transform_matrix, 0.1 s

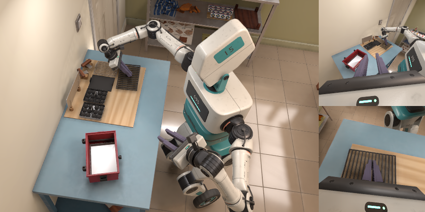R 301 -501 44, -51 26 -82, 45 89 0, 4. L 409 188 443, 20 -85 -49, -91 -35 23, 30. Base. Camera 741 697 1434, -30 -52 -80, -91 40 8
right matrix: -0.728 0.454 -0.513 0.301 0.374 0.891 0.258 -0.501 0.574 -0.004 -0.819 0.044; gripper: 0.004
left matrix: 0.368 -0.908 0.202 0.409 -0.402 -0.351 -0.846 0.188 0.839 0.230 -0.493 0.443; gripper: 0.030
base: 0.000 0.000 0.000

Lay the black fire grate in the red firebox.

right matrix: -0.702 0.512 -0.494 0.310 0.421 0.859 0.292 -0.488 0.574 -0.003 -0.819 0.073; gripper: 0.000
left matrix: 0.367 -0.908 0.202 0.409 -0.401 -0.350 -0.846 0.189 0.839 0.230 -0.493 0.444
